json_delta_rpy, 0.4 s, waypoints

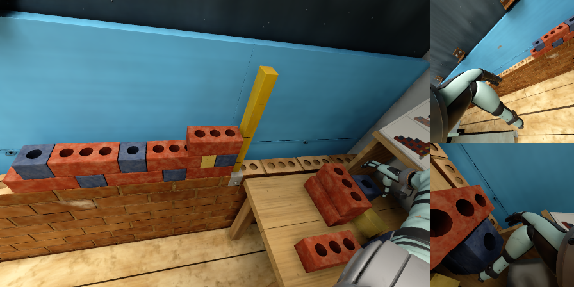R 145 -860 732, 4 -22 -97, 89 -43 13, 81, tips 12 -21 98, 18 99 98, 3 100 100. L 318 456 1120, 0 0 -100, -100 0 0, 81, tips 13 10 103, 18 -89 104, 3 -90 105. Base. Head -37 32. Camera 204 -55 1247, 51 -51 -69, -58 -80 16

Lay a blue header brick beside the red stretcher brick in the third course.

{"right": {"position": {"x": 0.4, "y": 2.3, "z": -50.2}, "rotation": {"roll": -0.4, "pitch": 0.4, "yaw": 0.0}, "thumb": {"thumb_x": -0.4, "thumb_y": 0.6, "thumb_z": 0.1}, "index": {"index_x": -0.1, "index_y": -0.3, "index_z": -0.8}, "middle": {"middle_x": 0.0, "middle_y": 0.0, "middle_z": -0.1}}, "left": {"position": {"x": 0.2, "y": -0.1, "z": -0.1}, "rotation": {"roll": -0.1, "pitch": 0.0, "yaw": 0.0}}, "base": {"forward": -0.1, "left": -0.1, "turn_left": 0.0}, "head": {"pan": -0.1, "tilt": 0.1}}
